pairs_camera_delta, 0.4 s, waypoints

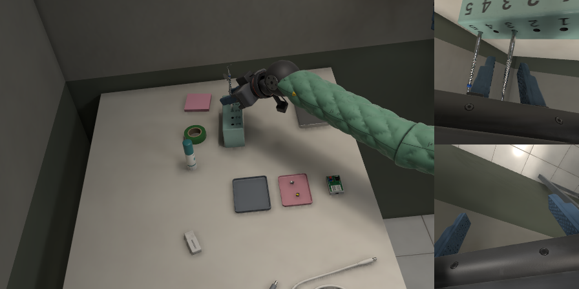R 647 -354 1444, 11 72 69, -79 48 -37, 110. L 33 -131 1416, -60 14 78, -57 62 -55, 32. Camera 1007, -11 -72 -69

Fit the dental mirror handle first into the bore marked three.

R: position x=+0 y=+0 z=+0 rotation rx=+0.0 ry=-0.1 rz=+0.1 | L: position x=+2 y=+0 z=-1 rotation rx=-0.2 ry=+0.0 rz=-0.3 grip=+4
